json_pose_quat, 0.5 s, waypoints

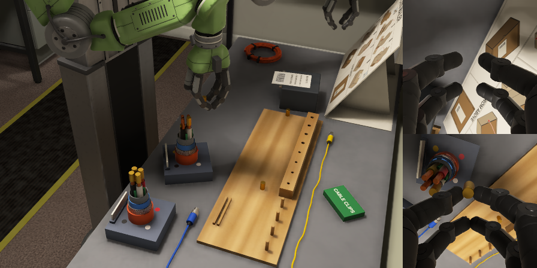R 280 -79 1007, 0 0 -100, 52 85 0, 7, tips 19 -13 147, 18 11 147, -18 6 146, -18 -7 146. L 354 574 978, 0 0 -100, 82 58 0, 15, tips 18 16 147, 18 -15 147, -18 -15 147, -18 15 147. Base. Camera 794 -866 1626, -45 66 -61, 83 56 0
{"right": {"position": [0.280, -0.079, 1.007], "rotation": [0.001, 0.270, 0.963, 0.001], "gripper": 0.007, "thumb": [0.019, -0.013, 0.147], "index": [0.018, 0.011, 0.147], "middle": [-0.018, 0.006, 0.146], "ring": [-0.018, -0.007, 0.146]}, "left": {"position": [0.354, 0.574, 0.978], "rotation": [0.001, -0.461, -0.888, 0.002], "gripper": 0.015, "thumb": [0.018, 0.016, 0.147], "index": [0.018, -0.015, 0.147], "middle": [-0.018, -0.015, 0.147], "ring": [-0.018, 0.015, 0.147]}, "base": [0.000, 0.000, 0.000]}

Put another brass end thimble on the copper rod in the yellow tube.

{"right": {"position": [0.258, -0.108, 1.013], "rotation": [-0.001, 0.095, 0.996, 0.001], "gripper": 0.000, "thumb": [0.019, -0.007, 0.145], "index": [0.018, 0.003, 0.144], "middle": [-0.018, 0.003, 0.145], "ring": [-0.018, -0.003, 0.145]}, "left": {"rotation": [-0.003, -0.461, -0.888, 0.003], "thumb": [0.018, 0.016, 0.146], "index": [0.018, -0.016, 0.147], "middle": [-0.018, -0.016, 0.147], "ring": [-0.018, 0.016, 0.147]}}
